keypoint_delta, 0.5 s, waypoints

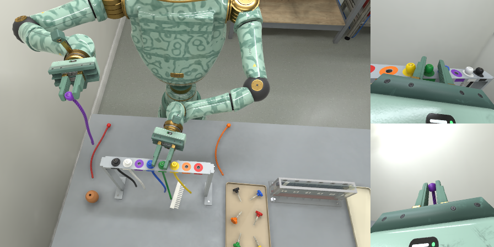R -269 457 351, 17 -26 -95, -98 0 -18, 18. L -86 768 300, -28 1 -96, -96 1 28, 30. Base. Camera 1109, 0 86 51, 100 0 0

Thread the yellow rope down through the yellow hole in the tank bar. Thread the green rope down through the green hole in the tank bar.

R500500500482500497518501503 L500500500 B500500500
